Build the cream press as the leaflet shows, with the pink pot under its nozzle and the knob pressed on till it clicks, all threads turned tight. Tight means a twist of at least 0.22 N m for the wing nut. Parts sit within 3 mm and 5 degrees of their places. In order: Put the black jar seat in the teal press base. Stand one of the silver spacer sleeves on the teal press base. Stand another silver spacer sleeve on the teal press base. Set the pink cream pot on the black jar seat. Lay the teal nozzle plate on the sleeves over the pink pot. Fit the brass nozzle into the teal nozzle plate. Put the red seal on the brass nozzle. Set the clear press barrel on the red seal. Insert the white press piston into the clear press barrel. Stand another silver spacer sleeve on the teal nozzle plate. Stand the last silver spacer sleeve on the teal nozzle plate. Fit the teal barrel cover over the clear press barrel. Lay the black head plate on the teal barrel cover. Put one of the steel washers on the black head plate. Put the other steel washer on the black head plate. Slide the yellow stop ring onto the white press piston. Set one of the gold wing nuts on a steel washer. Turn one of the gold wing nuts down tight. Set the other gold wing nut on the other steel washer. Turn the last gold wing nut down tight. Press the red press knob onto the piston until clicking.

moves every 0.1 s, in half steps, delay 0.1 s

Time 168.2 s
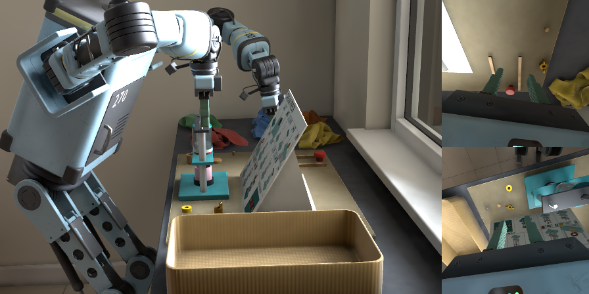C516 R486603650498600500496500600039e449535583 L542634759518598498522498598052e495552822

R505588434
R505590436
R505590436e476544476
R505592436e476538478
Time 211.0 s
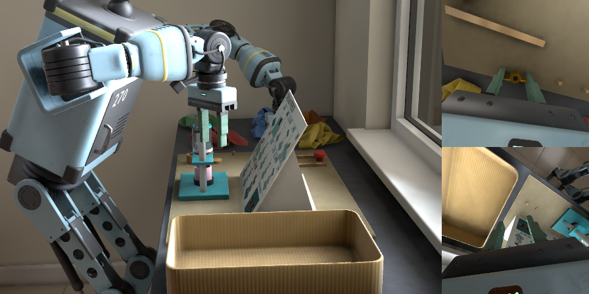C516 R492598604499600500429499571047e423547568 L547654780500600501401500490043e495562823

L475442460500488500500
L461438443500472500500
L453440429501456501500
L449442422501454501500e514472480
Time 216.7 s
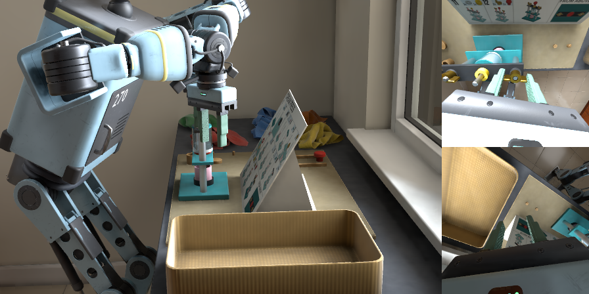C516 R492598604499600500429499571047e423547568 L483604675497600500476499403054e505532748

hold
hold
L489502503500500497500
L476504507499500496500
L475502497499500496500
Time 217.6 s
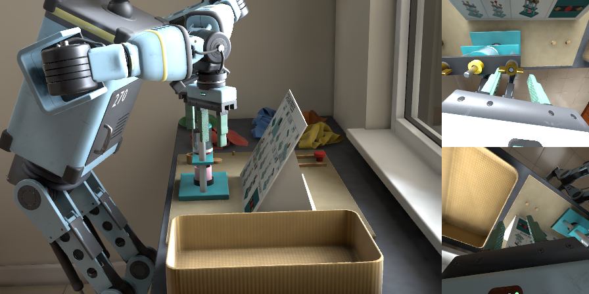C516 R491598603499600500429499571047e423547568 L480604673500600499476499403054e504531744

L541500485
R501500499 L531502475
L515502463
L495500460
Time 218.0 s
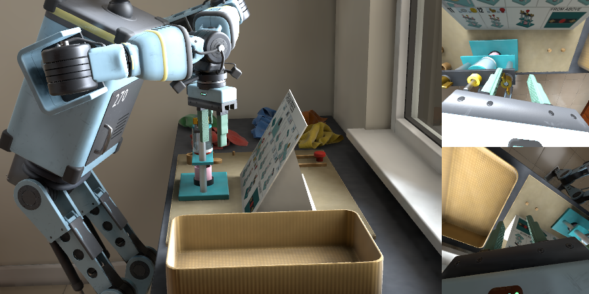C516 R492598604499600500429499571047e423547568 L487605669500600499477499403054e504534742

L482500462
L471500476
L462500492
L459500507
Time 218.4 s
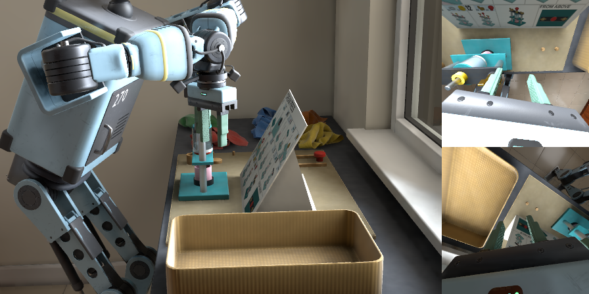C516 R492598603499600500429499571047e423547568 L483605663500600499476499403054e501534736

L457500514
L469500525500500500500
L485500537
L505500542
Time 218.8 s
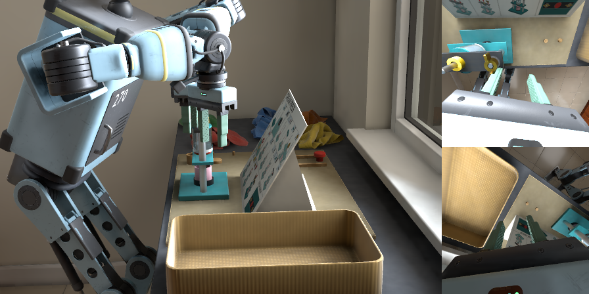C516 R492598603499600500429499571047e423547568 L476605666500600499476499403054e502532738

L518502541
L529500524
L538500508
L541500493
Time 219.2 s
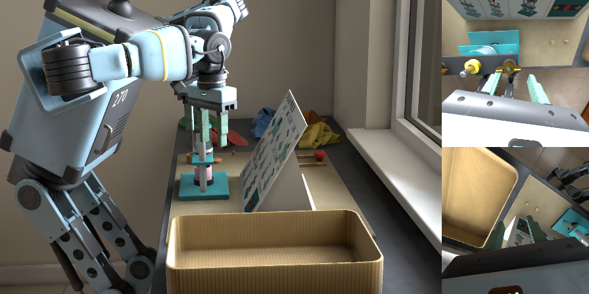C516 R492598604499600500429499571047e423547568 L480605673500600499476499403054e504532744

L541502485
L530500474
L515500463
L496500459
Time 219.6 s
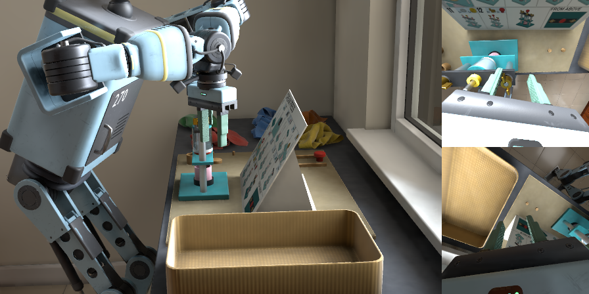C516 R492598604499600500429499571047e423547568 L487605669500600499476499403054e504534742

L482500462
L468500476e485492473
L460502494
L459502507
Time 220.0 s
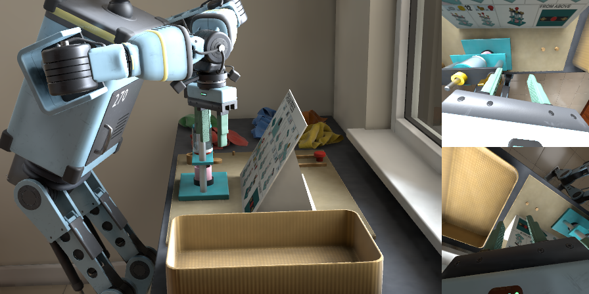C516 R492598603499600500429499571047e423547568 L483605663500600499476499403054e501533736

L460502514
L470500526
L485500537
L504500541
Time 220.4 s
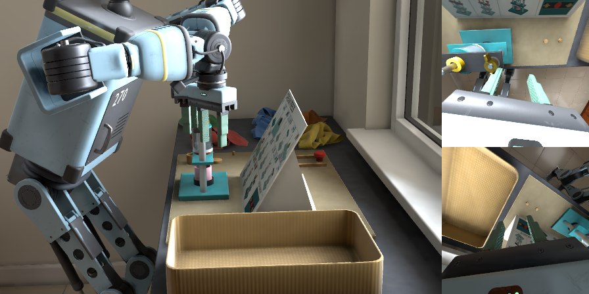C516 R492598603499600500429499571047e423547568 L476605666500600499476499403054e502532738

L516500540
L531500526
L538500508
L543500492
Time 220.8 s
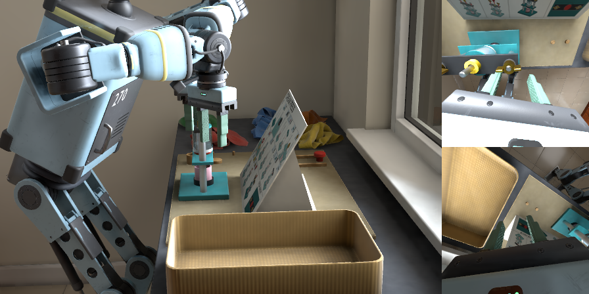C516 R492598604499600500429499571047e423547568 L480605673500600499476499403054e504532744

L541500485
L529502475
L512502463
L496500459
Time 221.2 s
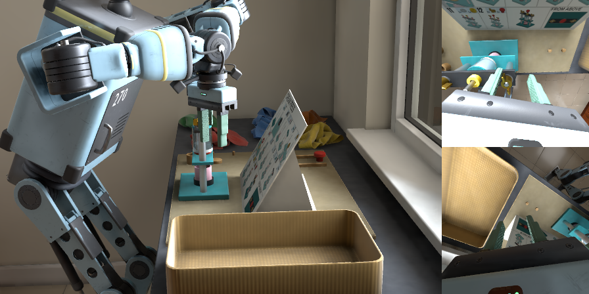C516 R492598604499600500429499571047e423547568 L487605669500600499476499403054e504534742

L482500462
L469500474
L461500491
L459500507
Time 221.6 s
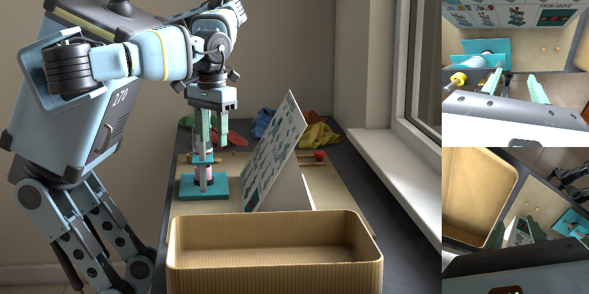C516 R492598603499600500429499571047e423547568 L483605663500600499476499403054e502534736

L460500514
L470500526
L484500538
L504500541
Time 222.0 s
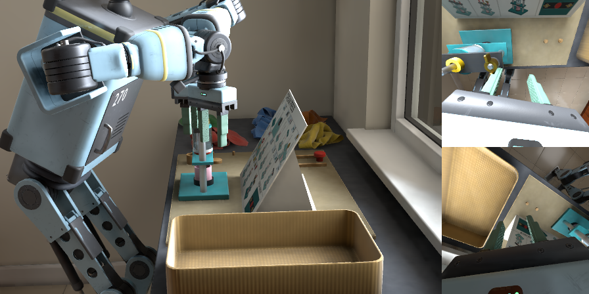C516 R492598603499600500429499571047e423547568 L476605666500600499476499403054e502532738

L516500540
L529500524
L538502508
L532502507e504496516
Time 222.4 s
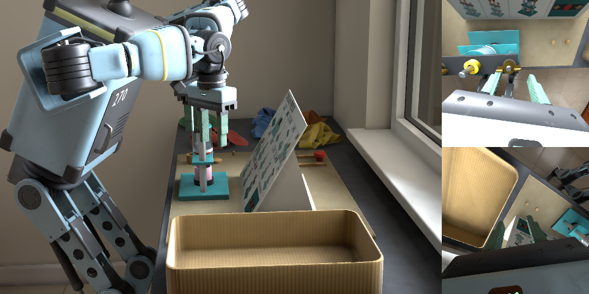C516 R492598604499600500429499571047e423547568 L480605673500600499476499403054e504533744

L518500519e504492521
L507498518
hold
hold
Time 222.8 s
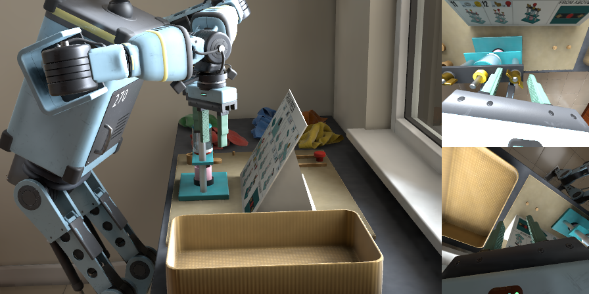C516 R492598604499600500429499571047e423547568 L483605676500600499476499403054e505532748

hold
L499502499500500500460
L500500500
L500500500
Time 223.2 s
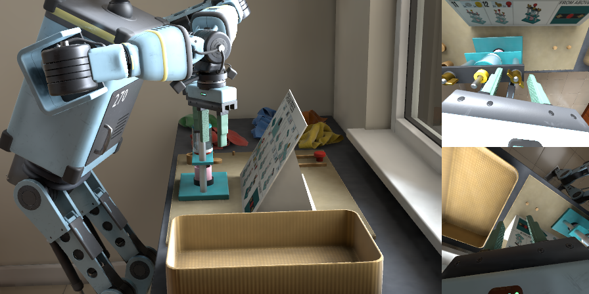C516 R492598603499600500429499571047e423547568 L483606675500600499476499403040e505532747

hold
hold
hold
L501500501500502500500
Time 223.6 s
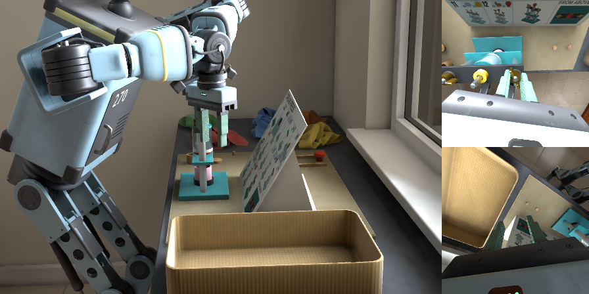C516 R492598603499600500429499571047e423547568 L483606675500600499476499403021e505532747

L501500501500528500490
L501500501500562500500
L501500501500580500500
L501500501500584500500
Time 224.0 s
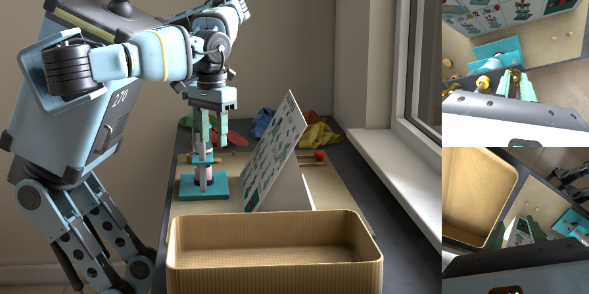C516 R492598603499600500429499571047e423547568 L483606675500600499442499418021e506534748

L501500501500584500500
L500500500500586500500e504512501
L500500500500586500500
L500500500500584500500
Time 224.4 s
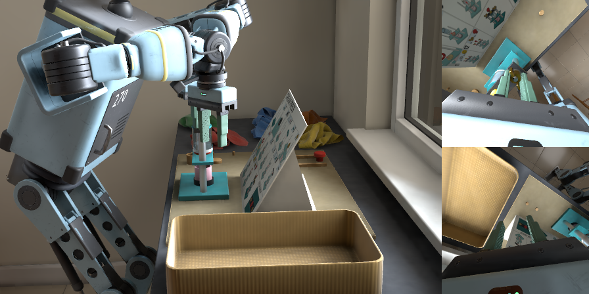C516 R492598603499600500429499571047e423548568 L483606675500600499405500468021e507538748

L500500500500582500500
L500500500500582500500
L500500500500574500500
L500500500500562500500e501504501
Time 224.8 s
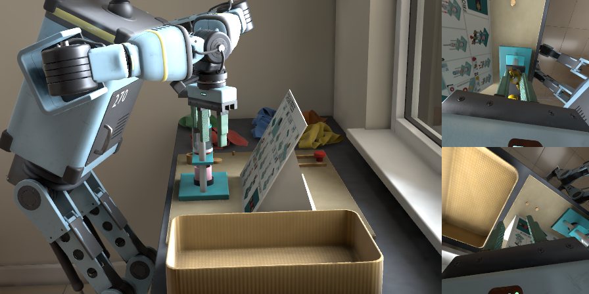C516 R492598603499600500429499571047e423548568 L483606675500600499403501526021e508541748

L500500500500552500500
L500500500500544500500
L500500500500534500500
L500500500500524500500
